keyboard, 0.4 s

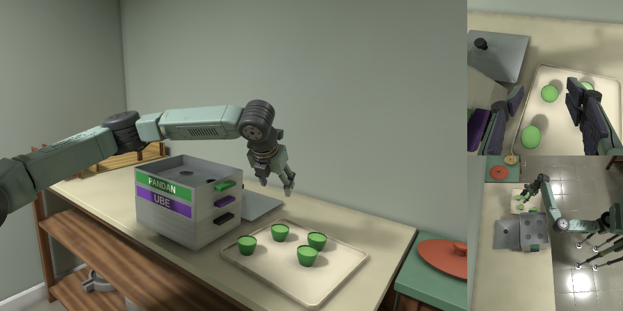R 123 299 798, 29 79 55, 86 3 -50, 64. Base. Camera 485, 1 27 96, 100 -2 0

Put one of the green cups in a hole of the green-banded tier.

> d78 f44 s18 k1 q6
